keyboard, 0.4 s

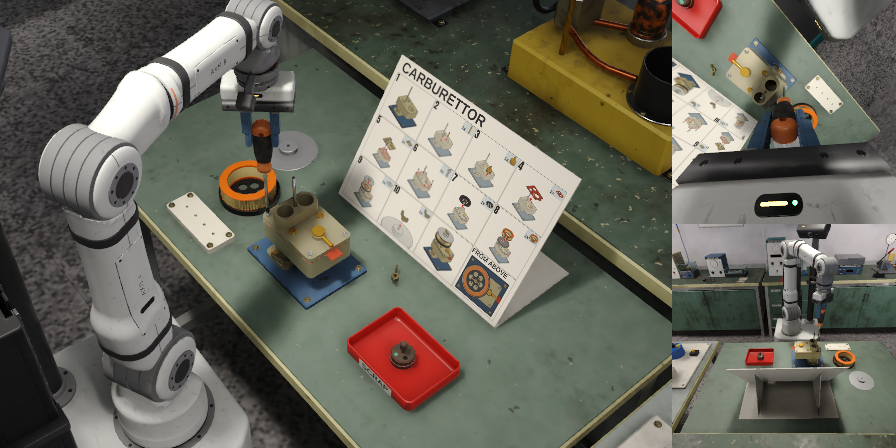R -123 1009 1129, 0 100 0, -100 0 4, 31. Base. Camera 1292, 0 73 68, 100 0 0

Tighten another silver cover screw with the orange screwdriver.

> d1 w1 q49 j1 x31
